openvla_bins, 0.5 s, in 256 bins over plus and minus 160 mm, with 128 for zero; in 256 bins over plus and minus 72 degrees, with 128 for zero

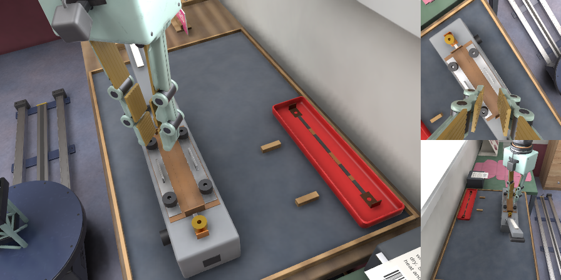R -78 -15 482, 12 69 71, -93 -18 33, 27. Camera 1245, -11 -68 -72

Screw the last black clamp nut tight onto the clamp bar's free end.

115 122 143 127 121 122 39
